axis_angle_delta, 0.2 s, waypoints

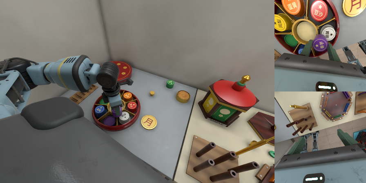R 389 -290 282, 1 1 -100, 0 -100 -1, 110. L 373 309 92, 1 1 -100, -57 -82 -1, 50. Base. Head 34 46. Camera 168 45 541, 57 39 -72, 56 -83 0

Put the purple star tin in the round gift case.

right position: 0.0 0.0 0.0
left position: -3.7 1.7 -0.2; rotation: -0.13 0.98 0.18 0.3; gripper: 3.9
head: -0.1 0.0
